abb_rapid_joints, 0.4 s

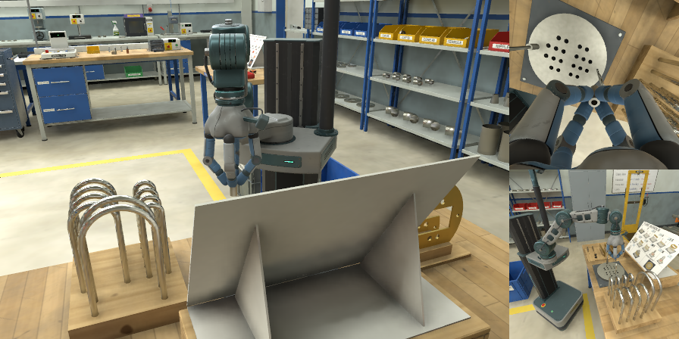R joints 28 -51 37 58 1 81 94, 661 119 216, 7 3 -100, 33 -94 0, 11, tips 0 -14 157, 15 0 156, 0 15 157, -15 0 157. Torso joints 579. Base. Camera 1393 470 561, -86 -35 -37, -37 93 -2
MoveAbsJ [27.8,-51.3,36.8,58.3,0.5,80.6,93.9], vmax, fine, tool0;
g_MoveTo 10.5;
Set_thumb [0.0,-14.5,156.8];
Set_index [15.1,0.0,156.0];
Set_middle [0.0,15.1,156.8];
Set_ring [-14.7,0.0,156.9];
Set_torso [578.7];
Set_base [0.0,0.0,0.0];

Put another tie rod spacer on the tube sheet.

MoveAbsJ [26.9,-48.6,38.3,56.2,1.3,80.6,91.2], vmax, fine, tool0;
g_MoveTo 0.0;
Set_thumb [0.0,-10.2,155.1];
Set_index [9.3,0.0,153.0];
Set_middle [0.0,7.1,152.8];
Set_ring [-7.6,0.0,153.3];
